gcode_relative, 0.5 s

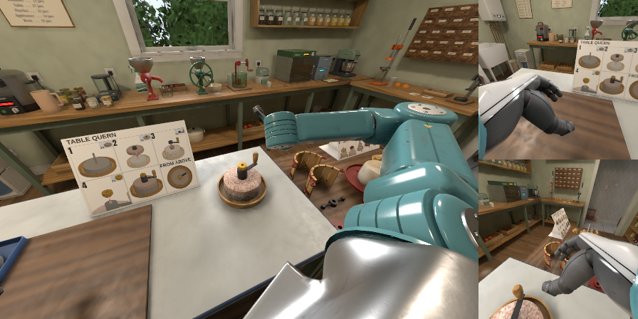R 377 -479 248, 57 -22 -79, -32 -95 4, 60, tips 15 9 124, 24 85 125, 6 84 126. L 504 221 199, 16 -62 -77, -97 -25 0, 58, tips 15 -10 125, 24 -83 126, 6 -83 125. Base. Head -42 38. Camera 119 -58 555, 58 -53 -62, -67 -74 0

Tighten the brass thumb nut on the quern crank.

M2
